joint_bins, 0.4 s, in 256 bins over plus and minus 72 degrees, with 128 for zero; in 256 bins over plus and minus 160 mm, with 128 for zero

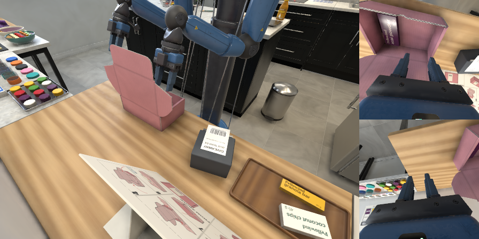R joints 28 -17 136 12 -94 -25, 388 -321 984, 48 -2 -88, 0 100 -2, 30. L joints -34 0 117 -12 -100 31, 435 32 951, 34 0 -94, -1 100 0, 49. Torso joints 749. Base. Camera 843 421 1293, -59 -44 -68, -62 79 2

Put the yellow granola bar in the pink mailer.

128 128 128 128 128 128 81 128 128 128 128 128 128 133 128 142 162 128
